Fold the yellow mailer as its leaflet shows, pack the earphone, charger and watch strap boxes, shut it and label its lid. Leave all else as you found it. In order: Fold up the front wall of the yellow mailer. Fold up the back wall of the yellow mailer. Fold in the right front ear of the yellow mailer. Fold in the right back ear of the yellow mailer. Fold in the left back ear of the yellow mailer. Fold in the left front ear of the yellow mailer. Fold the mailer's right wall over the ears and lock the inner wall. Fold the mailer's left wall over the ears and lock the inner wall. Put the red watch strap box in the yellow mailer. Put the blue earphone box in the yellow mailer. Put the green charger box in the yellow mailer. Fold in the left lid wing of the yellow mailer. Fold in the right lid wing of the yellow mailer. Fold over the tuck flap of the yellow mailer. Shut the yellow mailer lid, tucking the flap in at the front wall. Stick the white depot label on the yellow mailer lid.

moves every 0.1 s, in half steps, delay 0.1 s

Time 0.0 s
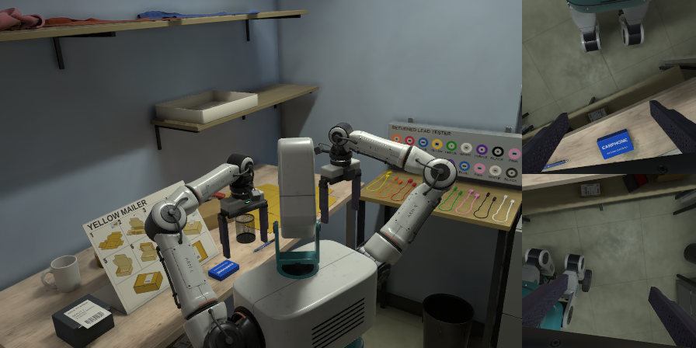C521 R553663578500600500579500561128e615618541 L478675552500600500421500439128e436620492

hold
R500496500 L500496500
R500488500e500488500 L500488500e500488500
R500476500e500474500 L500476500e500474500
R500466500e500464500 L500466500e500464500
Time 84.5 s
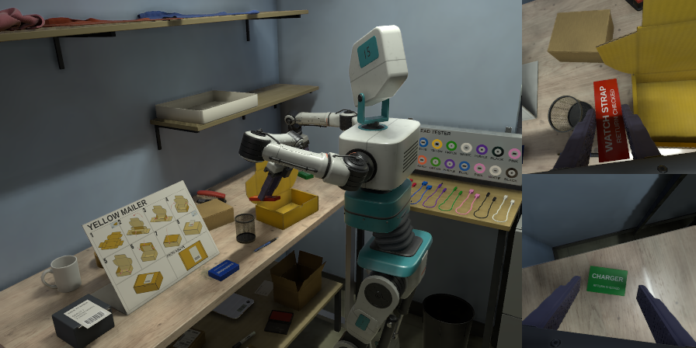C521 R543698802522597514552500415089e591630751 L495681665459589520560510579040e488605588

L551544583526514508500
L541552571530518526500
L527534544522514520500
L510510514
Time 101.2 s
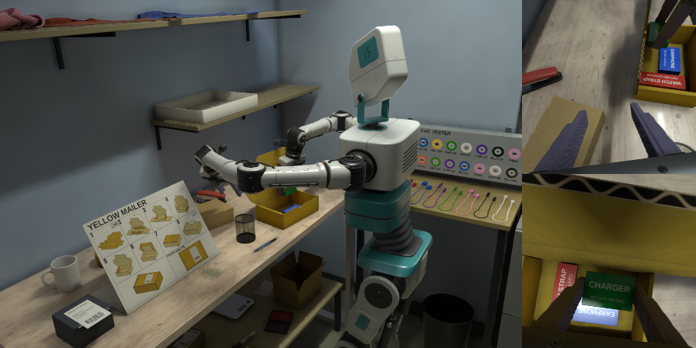C521 R513693703482597518569499572073e579629744 L458679677527574562592500460068e484628576

L521508540
R502498502 L506502508502498500500
hold
hold
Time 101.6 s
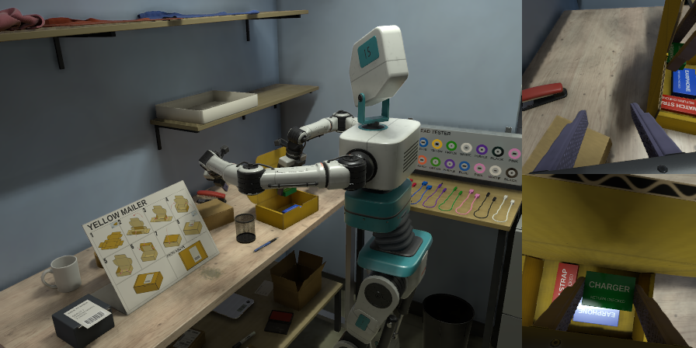C521 R515693704481597518569500572073e581629745 L462680685526571565593500463068e484629577

hold
hold
R502500500 L502500502
hold
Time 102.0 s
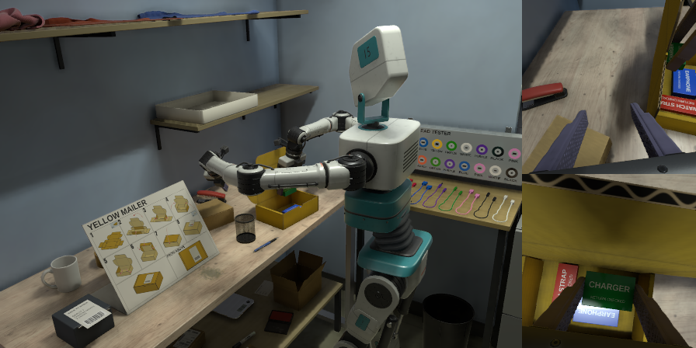C521 R515693704482597518569500572073e581629745 L462680685526571566593500463068e484629577

hold
hold
hold
R496530506
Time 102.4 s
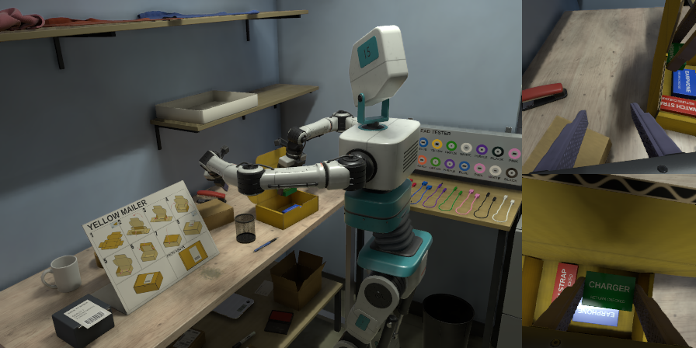C521 R515693704482597518569500572073e581629745 L462680685526571566593500463068e484629577

R494564508
R492580508
R494578504
R498556502
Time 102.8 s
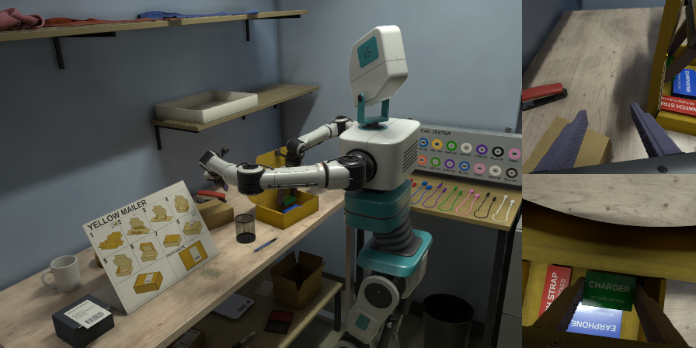C521 R514709706482597518569499572073e581637745 L462680685526571566593500463068e484629577

R502528500
R502510498
hold
hold
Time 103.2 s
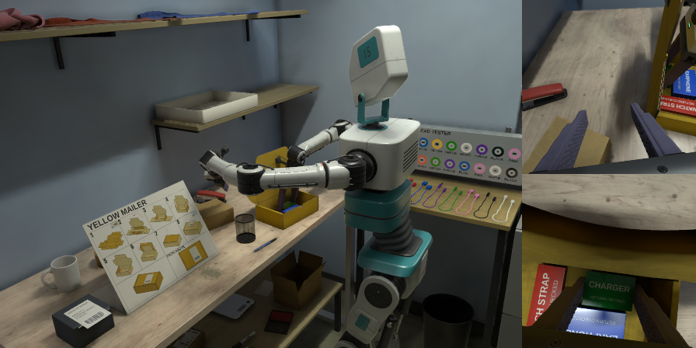C521 R514713706482597518569500572073e581639744 L462680685526571566593500463068e484629577

hold
hold
hold
R498498500
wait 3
R500500500500500500511 L502500500500500500492
L504500500
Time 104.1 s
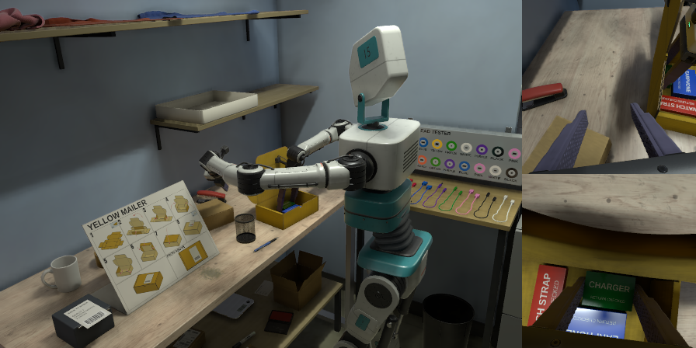C521 R514712706482597518569500572073e581638744 L462680685526571566593500463068e484629577

R500498498 L504500498
L504500500
R500506500 L498500504500498500500
R500516500 L498500504
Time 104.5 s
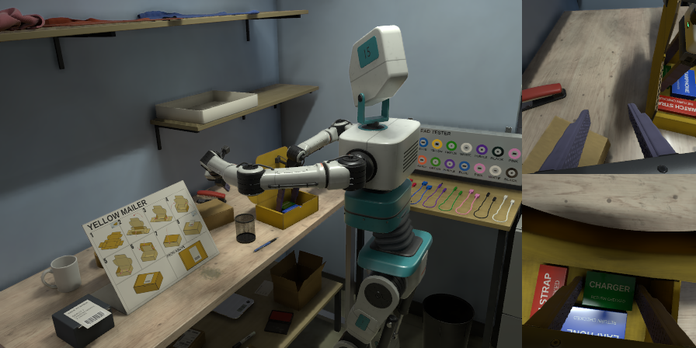C521 R514712705482597518569500572084e581638744 L463680685526571566593500463060e484629577

R500522500 L522500480500502500500
R502524500 L547500453500508500500
L555502447500518500500
R502522502 L557502461500528500500
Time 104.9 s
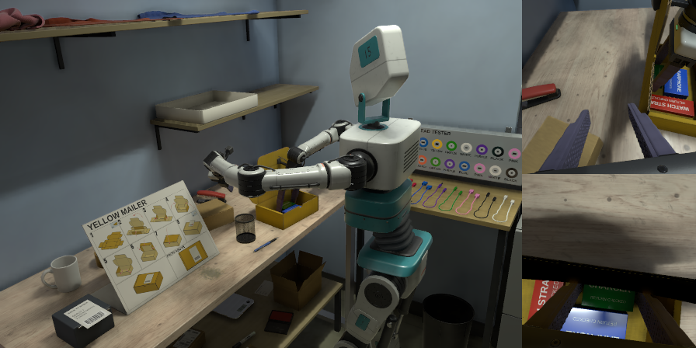C521 R514713705481596518569500572084e581639744 L468680680527571565592500461060e485628571

L556502489500536498500
L554500515498540498500
L561498533498536498500
L561498543500530498500
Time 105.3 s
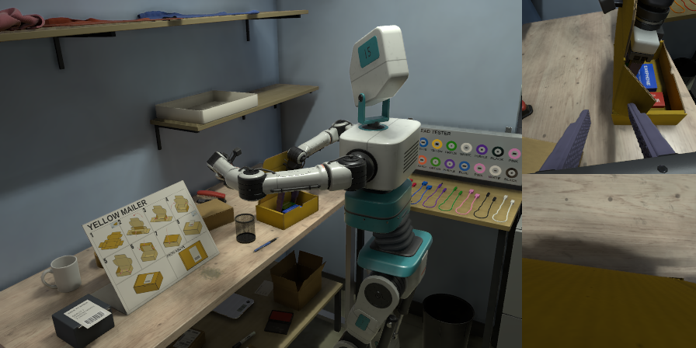C521 R514713705481597518569500573084e581639744 L481681678543571555578501437060e484630575

R500522502 L537498557e497494564
L505500566500502498500
L493500546
L494502518
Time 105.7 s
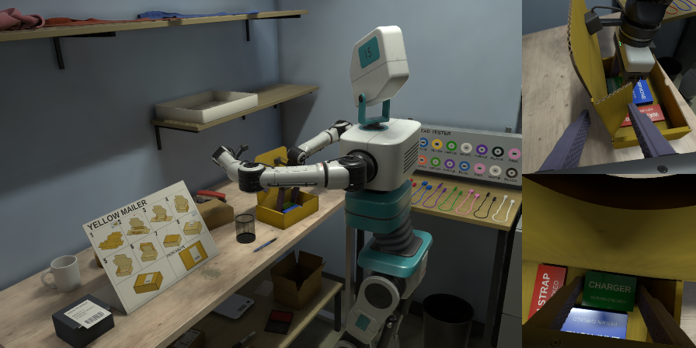C521 R514713705481596518569500573084e581639744 L488680688549571550571500430061e484629585

hold
L496502502500498500500
hold
L500502504500500500460
L514502508500506500460
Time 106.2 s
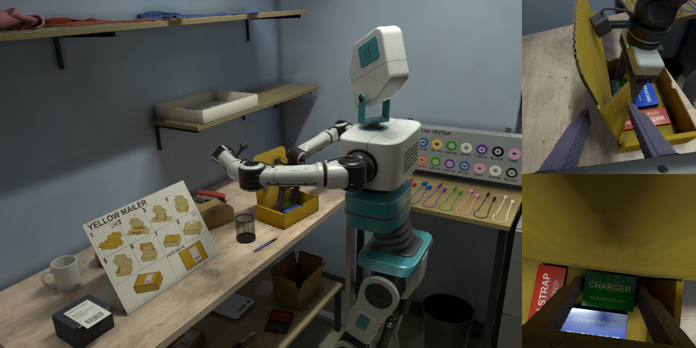C521 R514713705481597518569500573084e581639744 L487680690549571551572500431061e484629587

L526502510500512500460
L520502508500510500500
L506502504500504500462
hold
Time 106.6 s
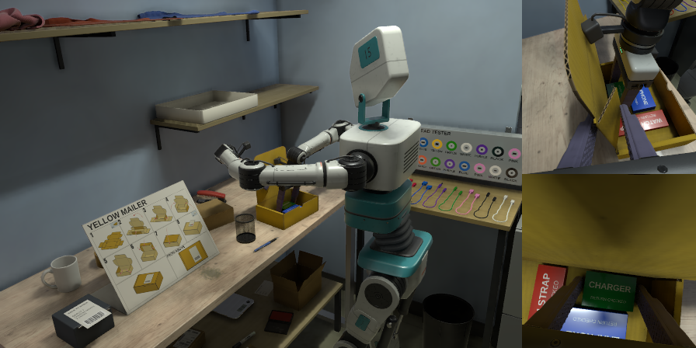C521 R514713705481597518569500573084e581639744 L491680691552571548567500426025e484630589

L498502502
hold
hold
hold
hold
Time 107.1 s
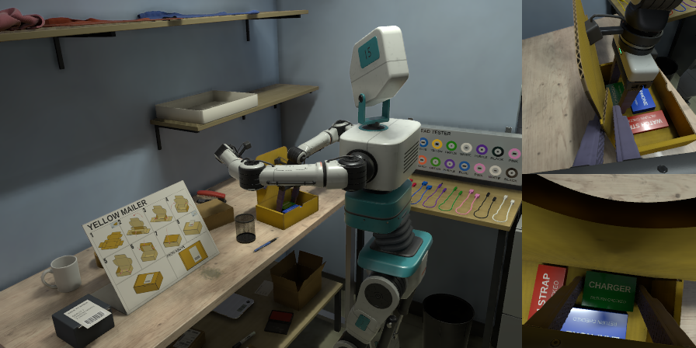C521 R514713705481597518569500573084e581639744 L492680691552571548567500426009e484630589

L498502502500500498497
hold
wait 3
L496504500
L494504500
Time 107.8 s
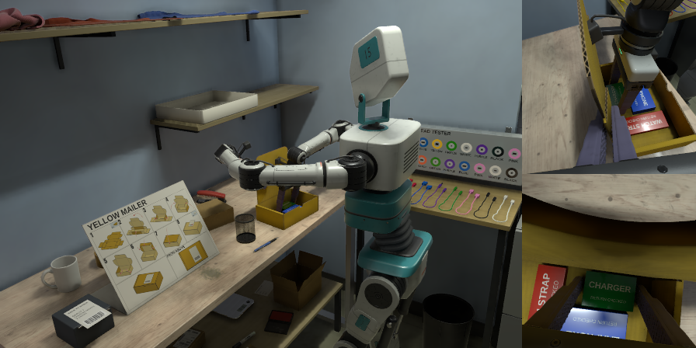C521 R514713705481597518569500573084e581639744 L491680691552571548567500426009e484630590

hold
hold
R500474502
R498424502500500500500
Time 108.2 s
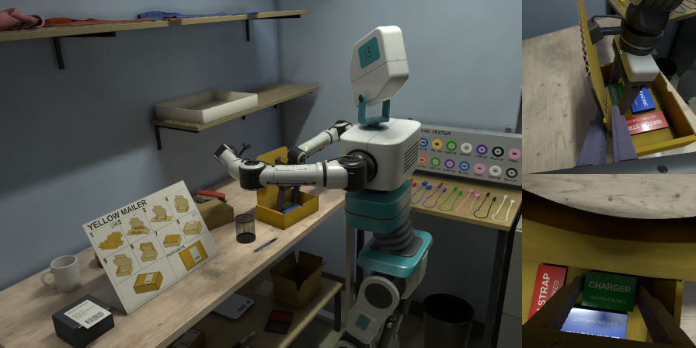C521 R514713705481597518569500573084e581639744 L491680691553570548567500426009e484630590

R494384500502498500500
R504384500500502500500
R544424519484530506500 L498504500
R587468543468560515500
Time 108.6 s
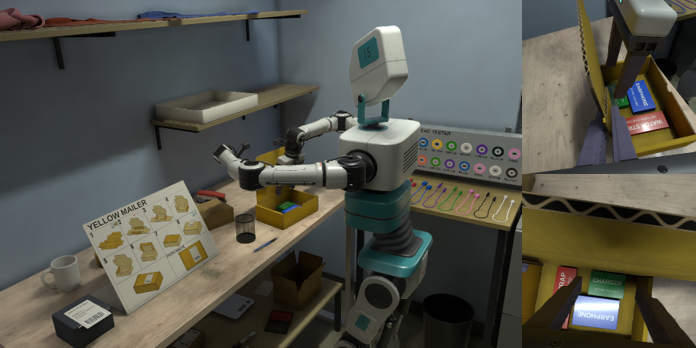C521 R515690705481597517571502571084e581629745 L491680691553570548567500426009e484630590

R603484550462570517500
R601480546464568515500
R605476538466566515500e665498535
R603476538466566515500
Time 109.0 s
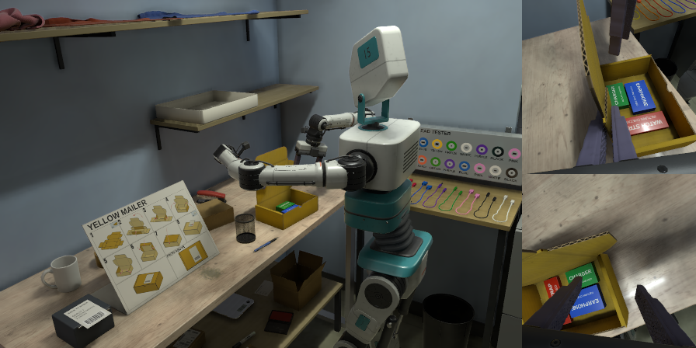C521 R537685716473596502594526524084e609631758 L491680691553570548567500426009e484630590

R565486563464566513500
R521498594462564509500
R498506612464564505500
R486502612464564505500
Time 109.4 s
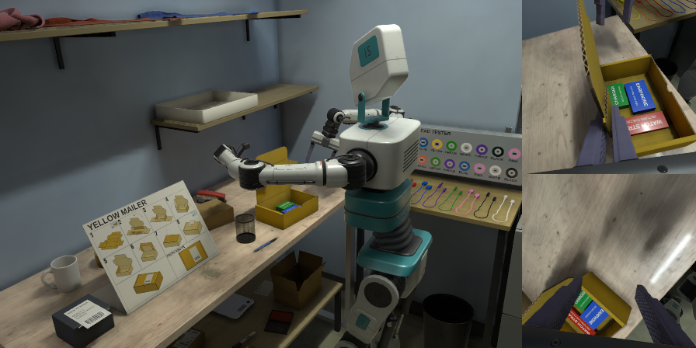C521 R548682735462592492587532461084e646630758 L491680691553570548567500426009e484629590

R453478581456558509500
R421458547448554517500
R413470535442552521500
R420494531442550521500
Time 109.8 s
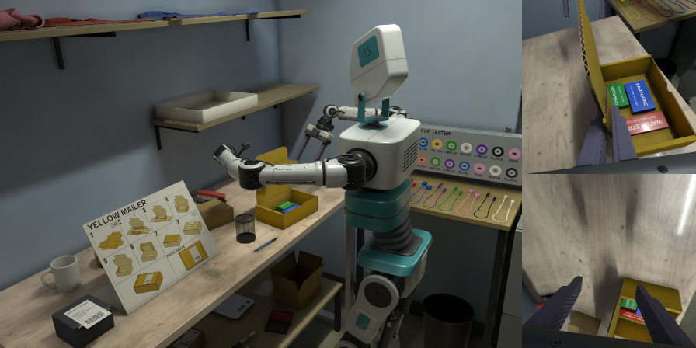C521 R534676749446581476558515420084e644632758 L491680691553570548567500426009e484629590

R418516499458536515500
R417528465478520508500
R445522467492508504500
R482508484
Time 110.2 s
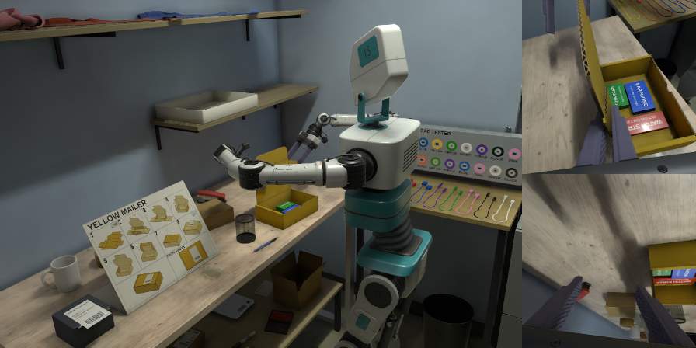C521 R519680746436571470542499409084e638636759 L491680691553570548567500426009e484629590

hold
hold
hold
hold
R500502500
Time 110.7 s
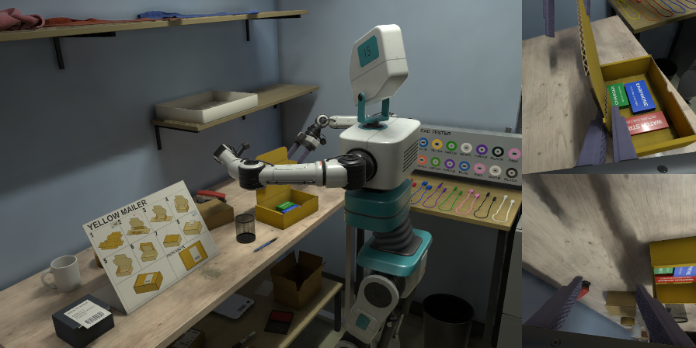C521 R518680746436571471541500409084e636637759 L491680691553570548567500426009e484629590

hold
R500502500
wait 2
R494502506500502500476
hold
R518500480500496500500
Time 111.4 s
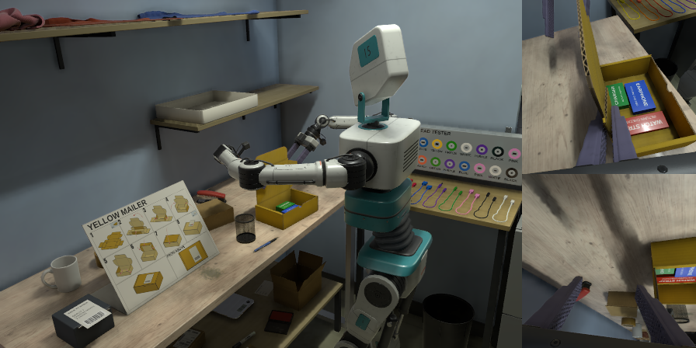C521 R517680746435571471541500409084e636637759 L491680691553570548567500426009e484629590

R543500451500490500500
R551500439500484500500
R543500439500478500500
R517500444500468500500e490498502
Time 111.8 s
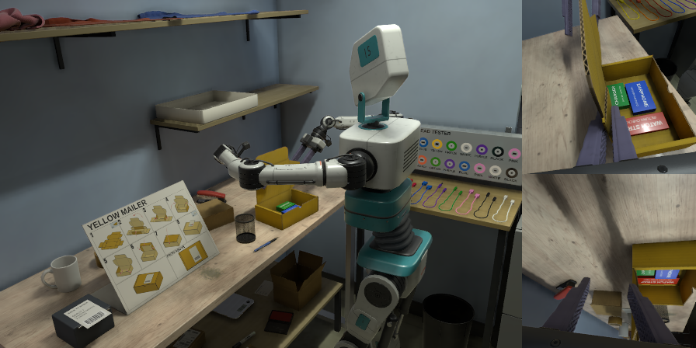C521 R527680735439571465550501414060e643636758 L491680691553570547567500425009e484629590

R491500444498462498500e454502509
R477500434498462498500
R467500433498468500500
R451500453
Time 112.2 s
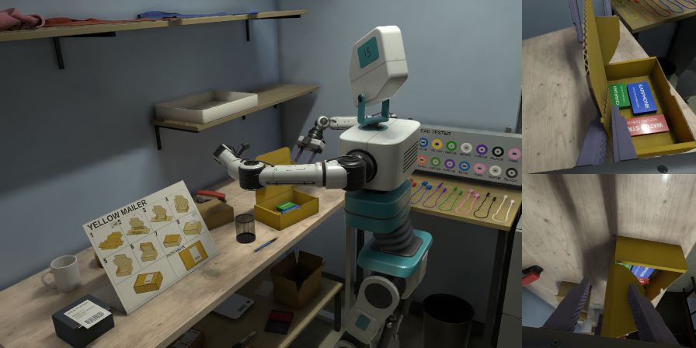C521 R525680723450571451570500428060e636636760 L491680691553570547566500425009e484630590

R440500477
R456500493
hold
hold
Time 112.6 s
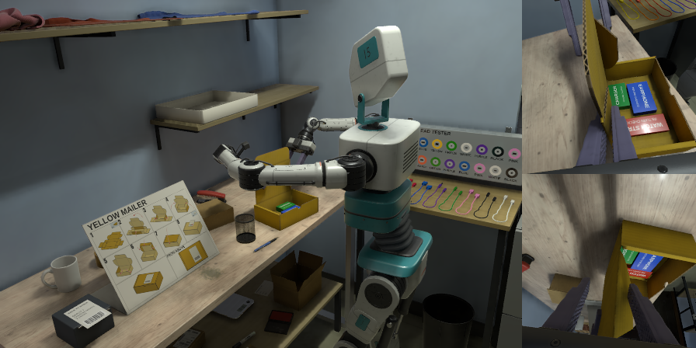C521 R516680719452571448573500432060e623638760 L491680691553570547567500426009e484630590

hold
R492500486500494500460
R488500474500488500460
R490500480500492500460
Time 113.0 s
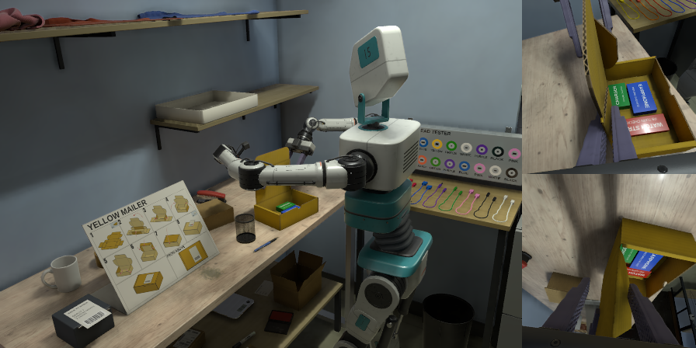C521 R515680716455571446576500435059e620639759 L491680691553570548567500426009e484630590

R494500492500498502460
R496500500500500502471
hold
hold
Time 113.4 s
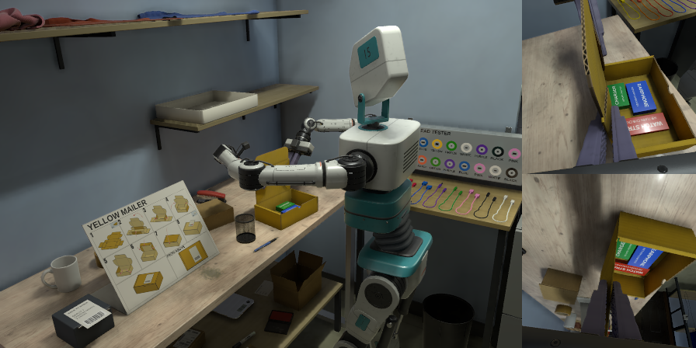C521 R514680715455571445577500436008e619639759 L491680691553570548567500426009e484630590

hold
R500500502500500500540
R500500502500500500540
R500500502500500500540
R500500500500500500534
hold
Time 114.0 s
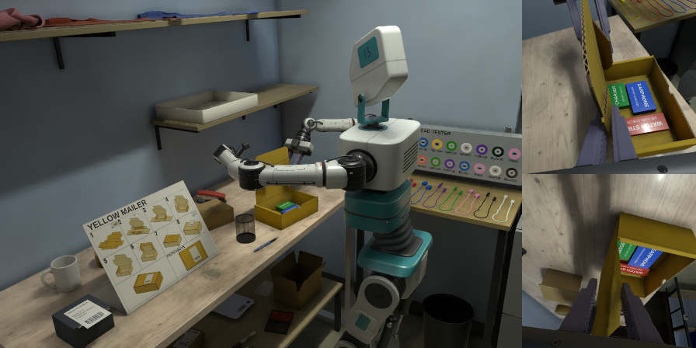C521 R514680715455571445577500437047e619639759 L491680691553570548567500426009e484630590

hold
R496502494
R490502486500498500500
R508502510500502500500
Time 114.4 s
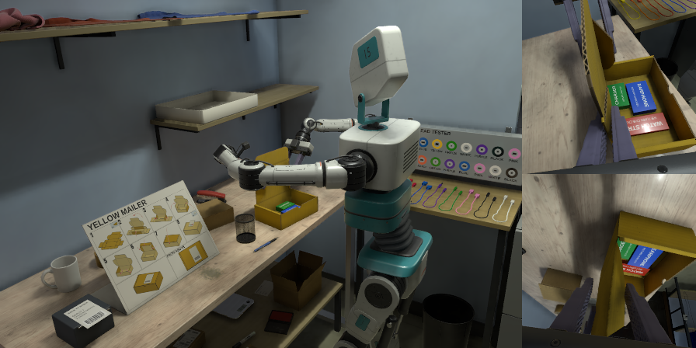C521 R514680714455571445577500437050e619639759 L491680691553570548567500426009e484630590

R547504561500514500500
R559492591500518500500
R537466585500514500500
R497440566500508500500
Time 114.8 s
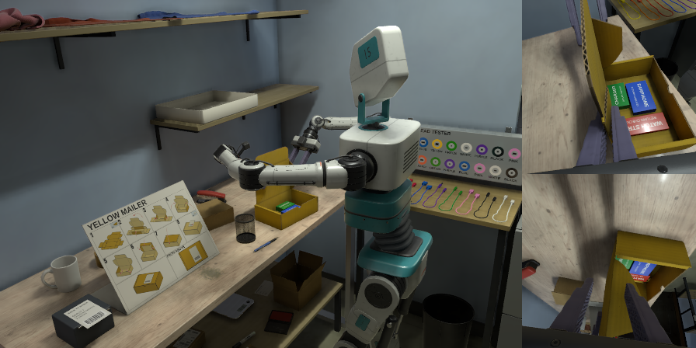C521 R522679727450571450571500430050e629638760 L491680691552570548567500426009e484630590

R463418549
R442418515e430470501
R433434469e426470497
R435452439
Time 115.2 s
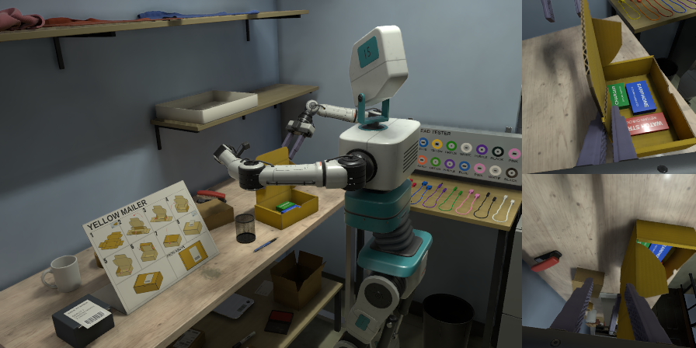C521 R514662734449570450570500429050e623633760 L491680691553570548567500426009e484630590

R437460431500500500500
R433460431
R427458431
R443464433
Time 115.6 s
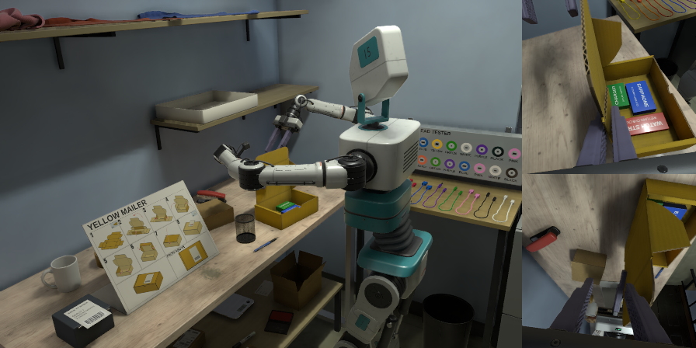C521 R499653719450571450570500429050e606628758 L491680691553570548567500426009e484630590

R479476432
R511494438
R529514448
R535536453494500496500
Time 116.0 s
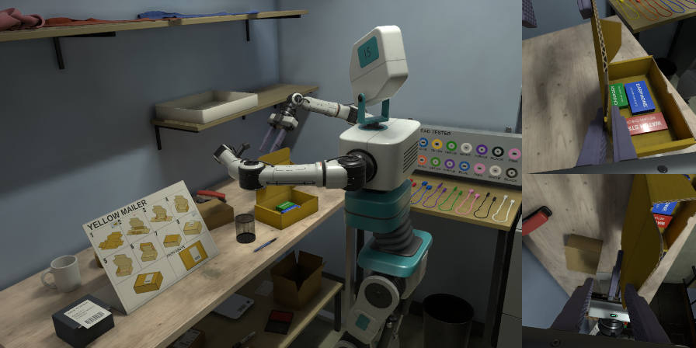C521 R497649704449571451570501428049e600625755 L491680690553571547567500425009e484630590

R533562461486498486500e518524508
R524572472480498478500 L496502506500498500504
R508558484476500474500
R498540488474500472500
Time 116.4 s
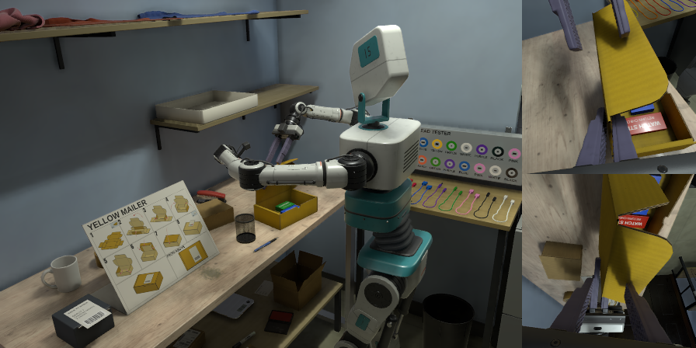C521 R502658698457569442569485430050e602629756 L491680691553571547566501425009e484630590

R492532492476498472500
R490530496476498474500
R490530494476500474500
R494526496482500480500 L500502502498498500500
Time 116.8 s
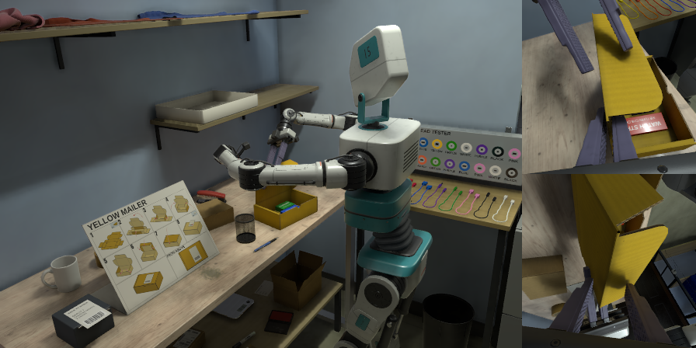C521 R500664696472562427563454437051e592635752 L491680691553570548567501425009e484630590

R496516498
R496508500500502498500
hold
hold
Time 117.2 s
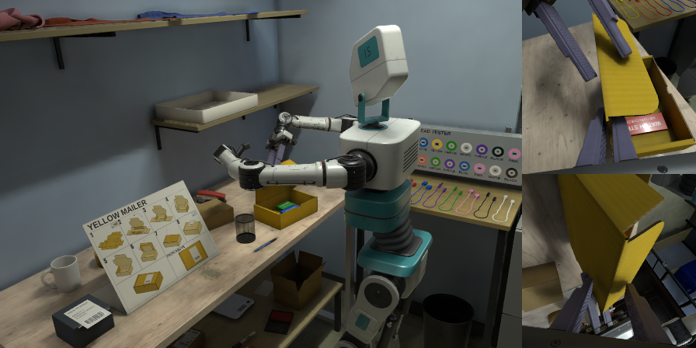C521 R500665695475561425561449439051e591636751 L491680691553570548567501425009e484630590

R498506500 L500502502498498500540
L500502502498498500540
L500502502498498500540
L500502502498498500540
L500500502500498500524
hold
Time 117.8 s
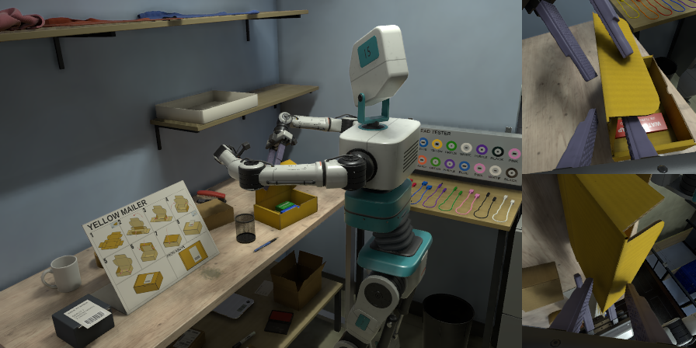C521 R500666695475561425561449439051e591636751 L491681691553571547567500426047e484630590

L504500502500500500500
L512502508
L488498492
L435492455500494500500
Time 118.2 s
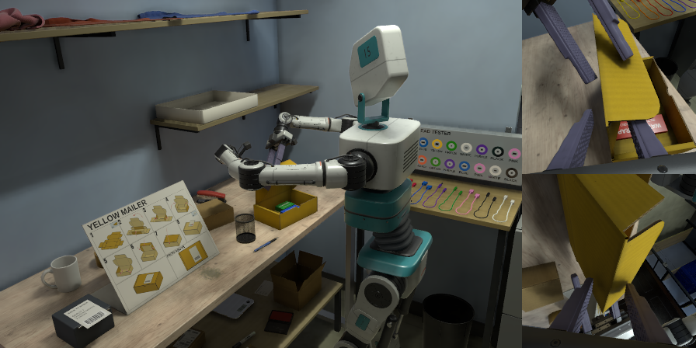C521 R500666695475561425561449439051e591636751 L492681692552571548567500426050e484630590

L399496446500492500500
L396508470498494498500
R498506504500500498500 L426528513500498500500
R494504510496500496500 L473552556504500506500
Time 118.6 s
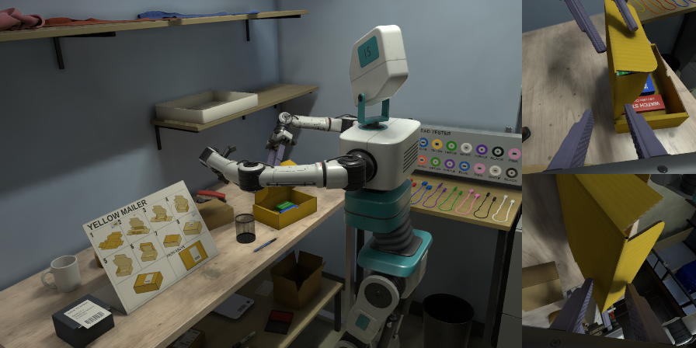C521 R500665695475561425560449439051e591636751 L472681684551570550570499429050e485632594

R500506504502500502500 L515562578510500512500
R516510486518500518500 L549560575516500518500
R529516466535500531500 L569556567520500522500
R537526447543500539500 L577558571524498524500
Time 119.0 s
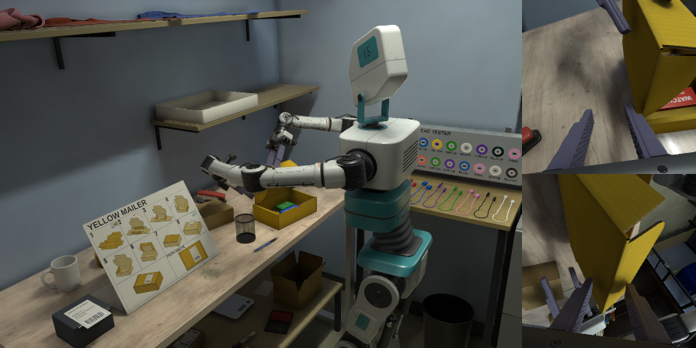C521 R501666694472562427562454437051e593636752 L475692697546570554569510429050e486637598

R535538441545500541500 L563548557520498518500e500522490
R531548443545500543500 L534518513508500506500e498502484
R527554446543498541500e518480508 L518504488
R523562452537496535497 L510504492
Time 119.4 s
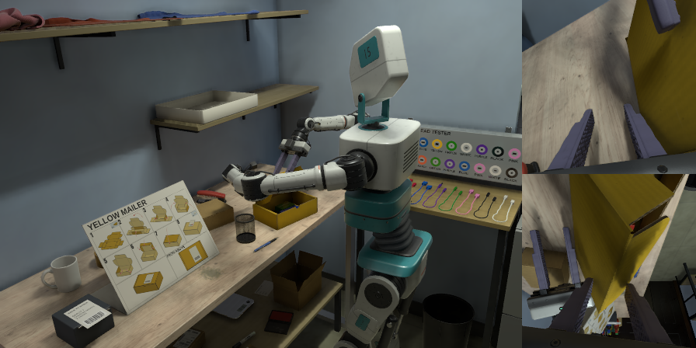C521 R509674681447571454569505428051e605631757 L487700706538567564567527431048e486641593

R517556468530498530500 L504506498
R514546482524500524500
R510540490518498518500 L502504502498500500500
R506538494514498512490
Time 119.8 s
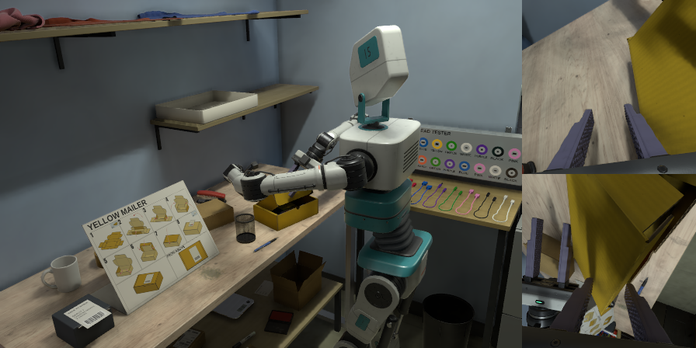C521 R513683674432566468565536433050e603638756 L488700705537568563568526431049e486641593

R502534498506500502500
R498530502490500486504e502498502
R502524500476500474500e504478504
R514518490471502468500
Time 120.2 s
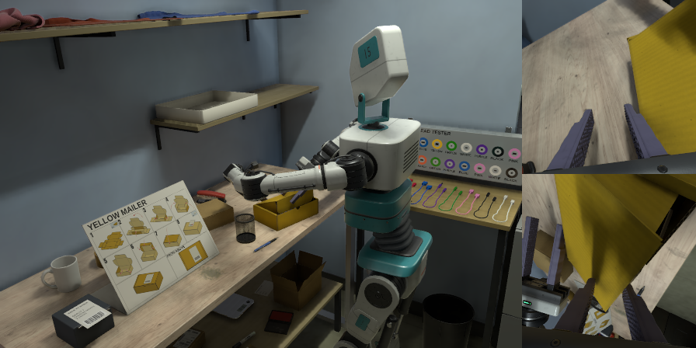C521 R514689673433566466566534433043e604639756 L488700705537568563568526431049e486641593

R520522484469502466500
R510532492469500466500
R498534504476500474500
R494528506490500490500
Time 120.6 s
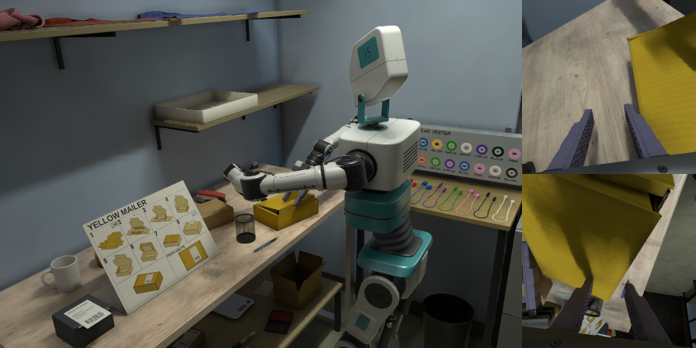C521 R517693670447571453570505429050e604638756 L488700705537569562568526431049e486641593

R498522504502500500500
hold
hold
R502488500 L476458490500500500482
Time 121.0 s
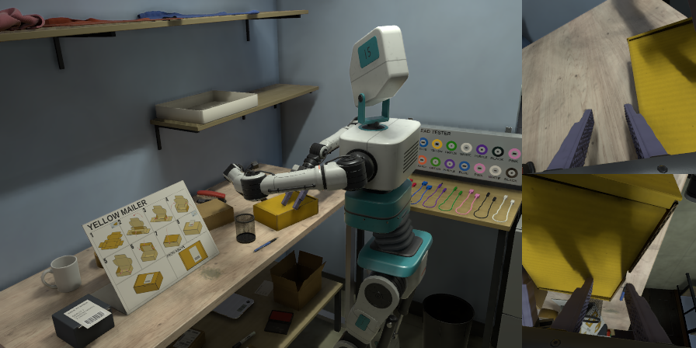C521 R516696671449570450570501429050e604639756 L488700705537569562567526431049e486641593

R502468502 L456418475502498498500
R492460518500502500500e508472506 L457422439508492492500
R489470536500504500500 L472456404512488484500
R487480544500504500500 L478470392516486480500
